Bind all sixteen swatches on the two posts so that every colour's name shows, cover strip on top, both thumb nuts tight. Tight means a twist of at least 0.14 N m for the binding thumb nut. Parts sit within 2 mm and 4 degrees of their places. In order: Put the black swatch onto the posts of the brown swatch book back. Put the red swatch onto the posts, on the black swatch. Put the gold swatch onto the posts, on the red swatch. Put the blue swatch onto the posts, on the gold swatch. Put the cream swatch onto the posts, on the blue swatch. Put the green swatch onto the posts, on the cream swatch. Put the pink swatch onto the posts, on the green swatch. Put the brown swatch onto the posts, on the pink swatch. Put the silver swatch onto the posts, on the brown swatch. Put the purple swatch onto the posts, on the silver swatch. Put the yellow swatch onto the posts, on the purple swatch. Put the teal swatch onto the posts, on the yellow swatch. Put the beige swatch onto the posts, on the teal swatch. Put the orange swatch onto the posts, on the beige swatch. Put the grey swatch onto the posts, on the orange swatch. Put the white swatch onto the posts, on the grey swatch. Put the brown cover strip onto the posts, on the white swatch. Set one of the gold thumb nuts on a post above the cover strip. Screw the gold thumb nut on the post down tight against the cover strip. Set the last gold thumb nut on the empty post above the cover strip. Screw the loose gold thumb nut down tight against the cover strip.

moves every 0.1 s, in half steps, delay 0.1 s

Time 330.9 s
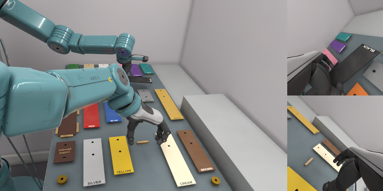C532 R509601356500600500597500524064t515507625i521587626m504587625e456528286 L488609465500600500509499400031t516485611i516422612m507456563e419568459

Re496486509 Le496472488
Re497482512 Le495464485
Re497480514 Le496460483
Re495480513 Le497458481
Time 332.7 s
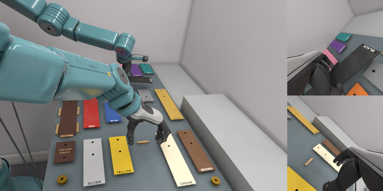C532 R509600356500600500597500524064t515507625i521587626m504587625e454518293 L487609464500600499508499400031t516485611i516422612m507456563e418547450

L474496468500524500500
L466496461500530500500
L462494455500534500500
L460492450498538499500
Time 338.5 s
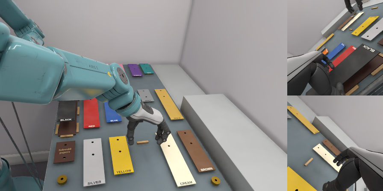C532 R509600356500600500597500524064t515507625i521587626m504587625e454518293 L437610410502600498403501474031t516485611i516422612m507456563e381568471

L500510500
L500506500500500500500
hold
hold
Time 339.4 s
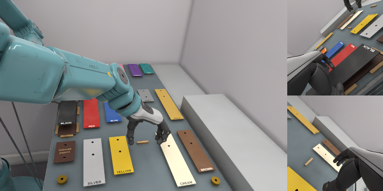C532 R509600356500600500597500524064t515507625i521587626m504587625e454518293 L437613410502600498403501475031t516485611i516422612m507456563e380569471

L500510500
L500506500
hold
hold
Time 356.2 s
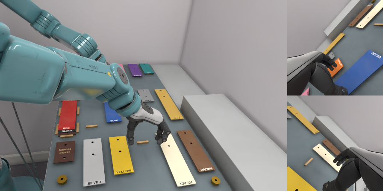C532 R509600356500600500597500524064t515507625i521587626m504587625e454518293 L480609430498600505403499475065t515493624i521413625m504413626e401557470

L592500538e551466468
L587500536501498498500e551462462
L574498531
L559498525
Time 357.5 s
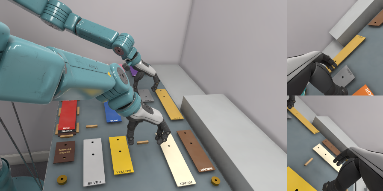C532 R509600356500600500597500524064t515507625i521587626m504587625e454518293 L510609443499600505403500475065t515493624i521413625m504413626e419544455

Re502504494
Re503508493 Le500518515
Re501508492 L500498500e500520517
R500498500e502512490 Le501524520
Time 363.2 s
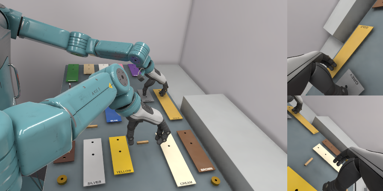C532 R509600356500600500597500524064t515507625i521587626m504587625e459542281 L520616447488597519404493475066t515493624i521411625m504413626e436573462

Li501504501
hold
L497494501i501505500
L499482497
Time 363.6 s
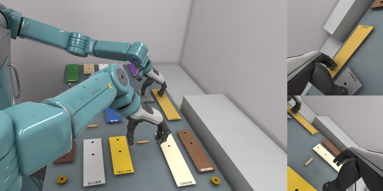C532 R509600356500600500597500524064t515507625i521587626m504587625e459542281 L519616447488597519404493475066t515493624i521412626m504413626e435574464

L513472490494500498500
L525474480490500494500i499499500
L539484472485500490500i499498500
L545494468481500488500
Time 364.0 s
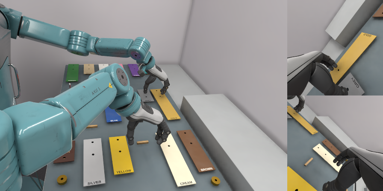C532 R509600356500600500597500524064t515507625i521587626m504587625e459542281 L522611444490599514403494475064t515493624i521415626m504413626e437572462

L542498469483500489500
L536498473487502490500
L527498481490500492500
L518500488492500493500
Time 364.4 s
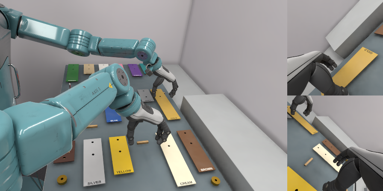C532 R509600356500600500597500524064t515507625i521587626m504587625e459542281 L531611438497600502403498476065t515493625i521414626m504413626e439569455

L509500495
hold
hold
L500502500
L500506500500498500500
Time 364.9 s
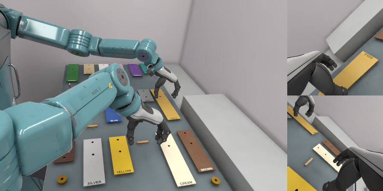C532 R509600356500600500597500524064t515507625i521587626m504587625e459542281 L533611436500600500403500476065t515493625i521414626m504413626e440569454

L500510500
L500512500500498500500
L498512499
L498510499500498500500
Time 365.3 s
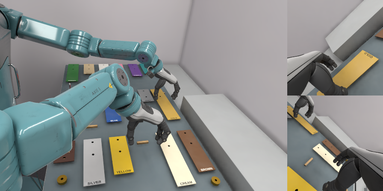C532 R509600356500600500597500524064t515507625i521587626m504587625e459542281 L533613436500600500403500474065t515493625i521414626m504413626e439569453

L499510502
L500512500
L500512500500498500500
L500512500
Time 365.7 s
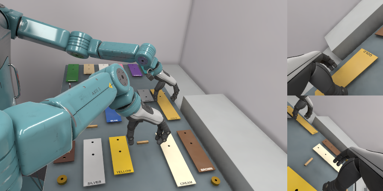C532 R509600356500600500597500524064t515507625i521587626m504587625e459542281 L532615436500600500404500474065t515493625i521414626m504413626e439570453

L500512500
L498512499
L498512499
L499512502
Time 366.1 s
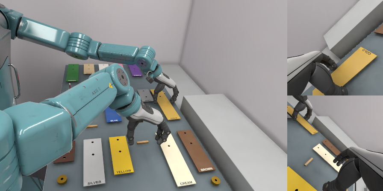C532 R509600356500600500597500524064t515507625i521587626m504587625e459542281 L532618436500600500404500473065t515493625i521414626m504413626e439571452

L500512500
L500508500
L500504500
hold
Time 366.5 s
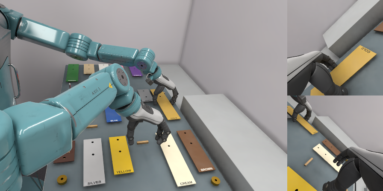C532 R509600356500600500597500524064t515507625i521587626m504587625e459542281 L532620436500600500404500473065t515493625i521414626m504413626e439572452

hold
Lt501491500i500506500m500503500
Lm500505500
Li500506500
Lt501495500i500506500
Lt501494500
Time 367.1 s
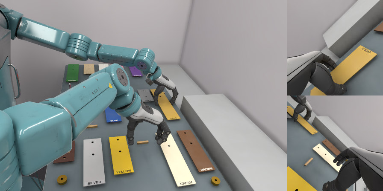C532 R509600356500600500597500524064t515507625i521587626m504587625e459542281 L532620436500600500404500473055t516487625i521418626m504415626e439572452

hold
hold
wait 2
L500488500e503492508
L496470499e504490517
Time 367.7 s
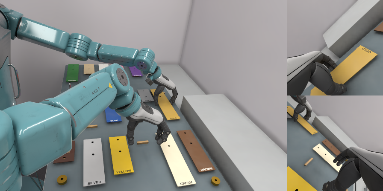C532 R509600356500600500597500524064t515507625i521587626m504587625e459542281 L532620436500600500404500473053t516486625i521419626m504417626e439572452

L483454495
L462450492m500502500
L439466487
L421486482m500503500
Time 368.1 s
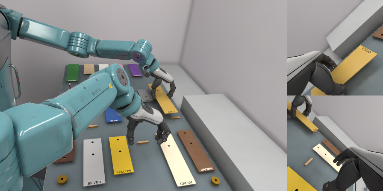C532 R509600356500600500597500524064t515507625i521587626m504587625e459542281 L527610435501600500404501473053t516486625i521419626m504418626e438572458

L421496482
L433498484
L451500487
L467500491
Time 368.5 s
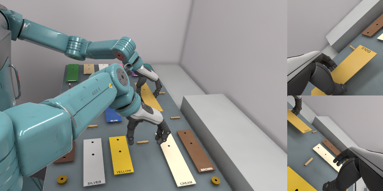C532 R509600356500600500597500524064t515507625i521587626m504587625e459542281 L511609431501600500404501473052t516486625i521419626m504419626e432580468

L483500495
hold
hold
hold
hold
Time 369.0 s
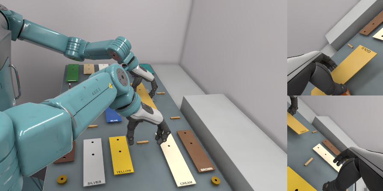C532 R509600356500600500597500524064t515507625i521587626m504587625e459542281 L508609431500600500404500473052t516486625i521419626m504419626e430581469

R500502500 Le501492503
L500502500
R500502500e499492504 Le494488498
Re499488504 Le491486494
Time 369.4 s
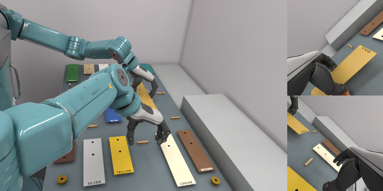C532 R509601356500600500597500524064t515507625i521587626m504587625e459542281 L508610431500600500404500473052t516486625i521419626m504419626e430580470

Re498484506 Le490482494
Re498484506 L500504500e490482494
Re496482505 Le488478491
R500502500e495480507 Le487476490
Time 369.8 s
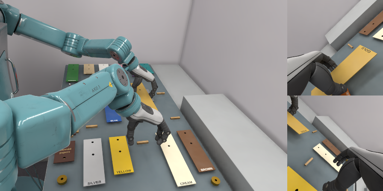C532 R509601356500600500597500524064t515507625i521587626m504587625e459539282 L508610431500600500404500473052t516486625i521419626m504419626e428577469

Re496478509 Le485472490
Re496476509 Le485470488
Re494476509 Le486470486
Re496476509 Le486470486
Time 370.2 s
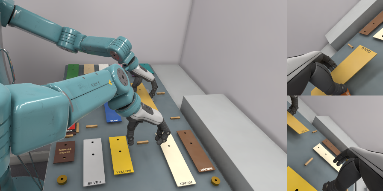C532 R509601356500600500597500524064t515507625i521587626m504587625e458534284 L508610431500600500404500473052t516486625i521419626m504419626e425571466

Re496478511 Le487468484
Re496476511 Le487466484
Re496476511 Le488466482
R500500500e496478511 Le488466480
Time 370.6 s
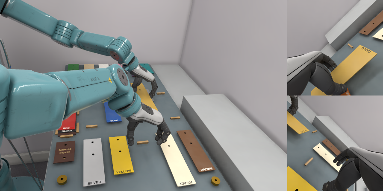C532 R509601356500600500597500524064t515507625i521587626m504587625e457529286 L508610431500600500404500473052t516486625i521419626m504419626e422564463

Re496478511 Le490464481
Re495478513 Le490464481
R500500500e495478513 Le492464477
Re495478513 L500498500e492464477
